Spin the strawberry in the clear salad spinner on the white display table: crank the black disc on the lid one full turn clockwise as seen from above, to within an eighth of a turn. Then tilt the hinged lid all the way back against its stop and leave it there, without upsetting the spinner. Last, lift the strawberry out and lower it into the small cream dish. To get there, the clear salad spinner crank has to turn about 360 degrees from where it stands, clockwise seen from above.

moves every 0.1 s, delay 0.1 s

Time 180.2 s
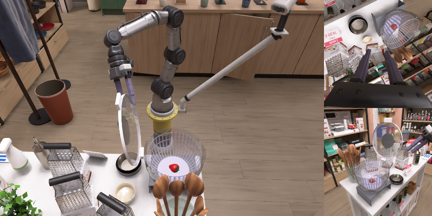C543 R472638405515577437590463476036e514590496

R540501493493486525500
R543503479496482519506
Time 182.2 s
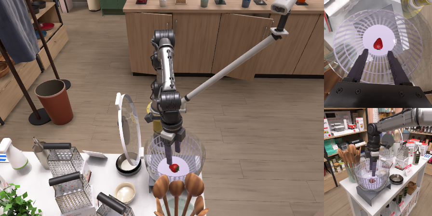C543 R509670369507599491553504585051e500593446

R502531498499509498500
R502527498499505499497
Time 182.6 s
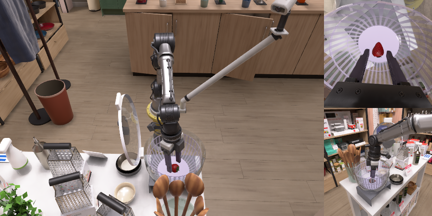C543 R510682368509599488563504578045e500595444

R500504499
hold
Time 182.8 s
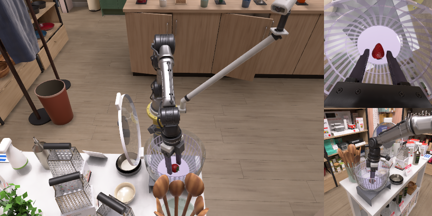C543 R510684368508599488563504577045e501596443

R500500501500500500497
R500500501500500500496
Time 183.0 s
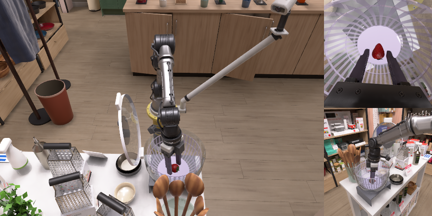C543 R510684368508599488563504577042e501596443

R500500500
R500500500500500500497
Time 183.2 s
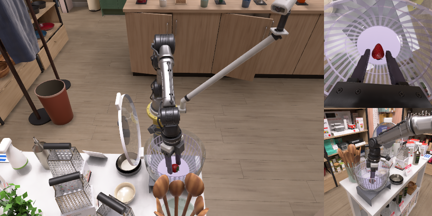C543 R510684368508599488563504577041e501596443

hold
R500500500500500500497
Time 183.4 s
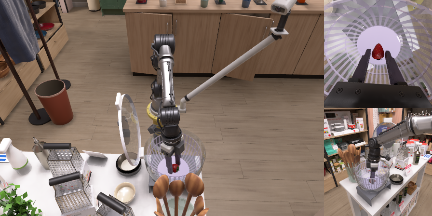C543 R510684368508599488563504577038e501596443

hold
R500500500500500500497
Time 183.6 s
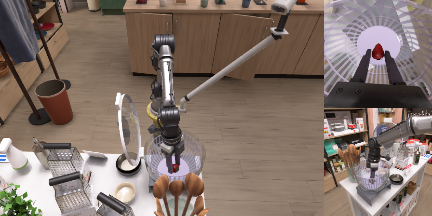C543 R510684368508599488563504577035e501596443

hold
hold
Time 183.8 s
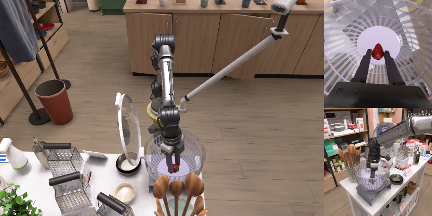C543 R510684368508599488563504577032e501596443

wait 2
R501487505498502498500
R501472512495504496500
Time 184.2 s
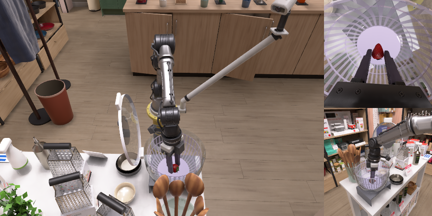C543 R510684368508599488563504577032e501596443

R502460517491507493500
R502453521489509491500
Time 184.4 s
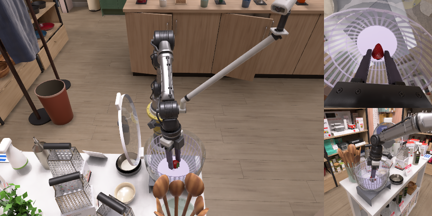C543 R510678370511598484566505575032e500594449

R500450524488510490500
R496452526487511490500
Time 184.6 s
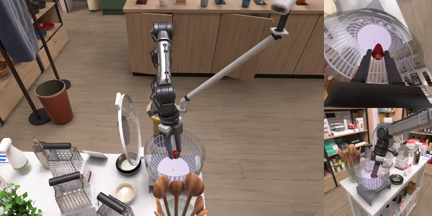C543 R511668375516595475571507570032e499590461

R489457529485512489500
R481464532483513487500
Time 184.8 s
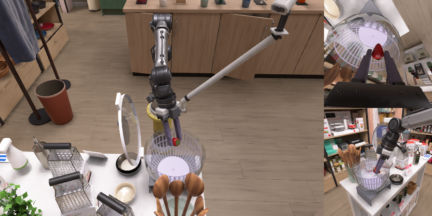C543 R510657381521591464577508563032e498588475

R471477532485514487500
R461491530489515487500
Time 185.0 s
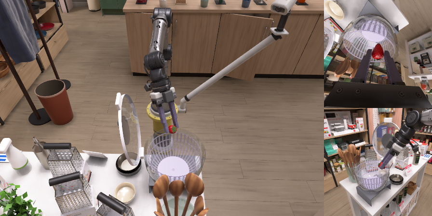C543 R506648388525583450584507554032e500588491

R456507522498515484500
R455520512506514481500
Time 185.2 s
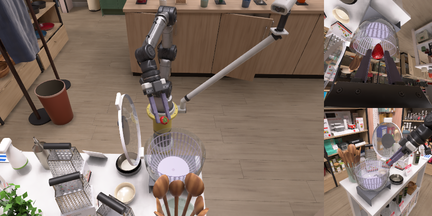C543 R495646396527574438591500540032e509591500

R456529502510511480500
R457533494511508482500
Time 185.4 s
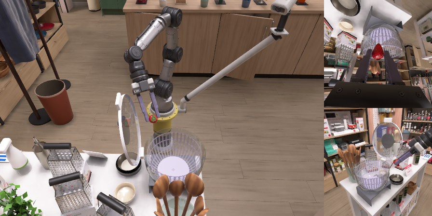C543 R488650398531573438594488533032e509591496

R461535484510504489500
R466535475508500497500
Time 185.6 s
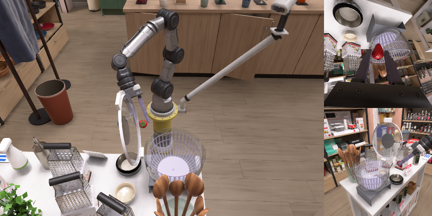C543 R478657397538572442593472525032e502590484

R473533467505495502500
R478531461504492505500
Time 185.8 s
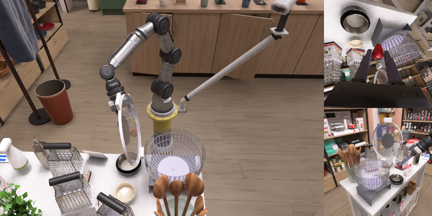C543 R470665392540574447592467523032e492590474

R482530457503488508500
R486528456502483510500
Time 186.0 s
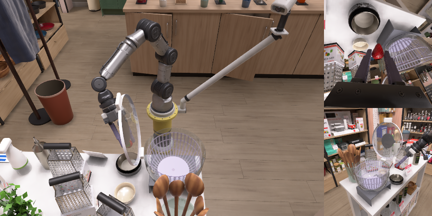C543 R464673381541578453591470530032e480595458

R490527455500479513500
R494525456499477516500
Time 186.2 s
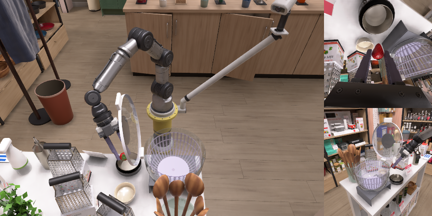C543 R461680371541582461587477543032e474600447

R498519463498478516500
R500513472498482513500
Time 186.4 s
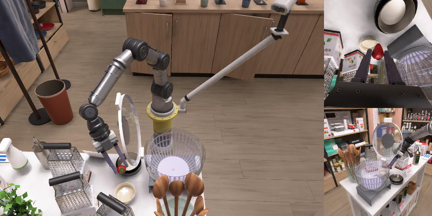C543 R460685361537587467580488559032e473604438

R500506484498490507500
R500502495
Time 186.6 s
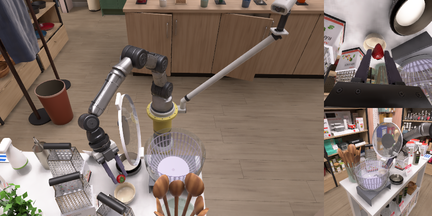C543 R460688356534590471573495568032e473606434

hold
hold
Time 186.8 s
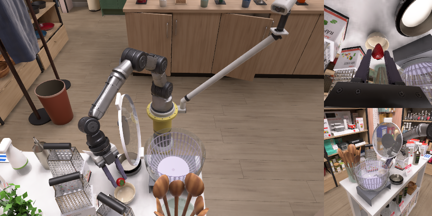C543 R460688356533590470572496569032e473606434

hold
hold
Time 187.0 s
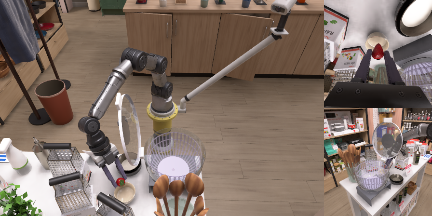C543 R460688356533589470573496569032e473606434

R503508497
R506516493
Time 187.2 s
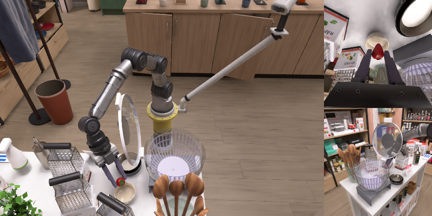C543 R461689355533589470573496569032e473607434

R507521492
R506521492
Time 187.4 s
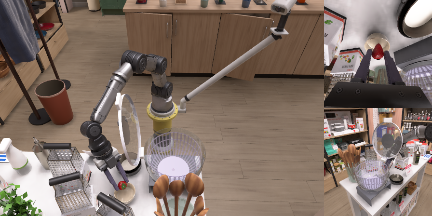C543 R462694353533589470573496569032e473609431

R505518494
R503514497
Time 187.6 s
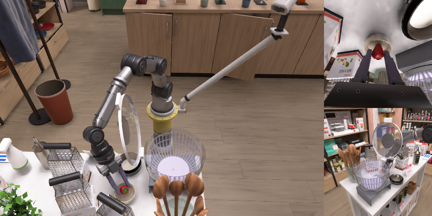C543 R463697352533589470573496569032e473610430

R502510498
R502509499
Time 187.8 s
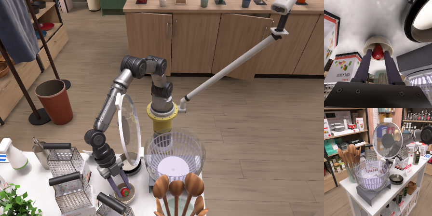C543 R464700352533589470573496569032e472611429

hold
R501502500
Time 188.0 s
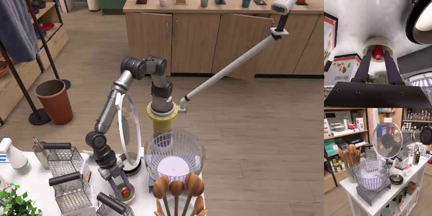C543 R464701351533589470573496569032e472612428

hold
hold
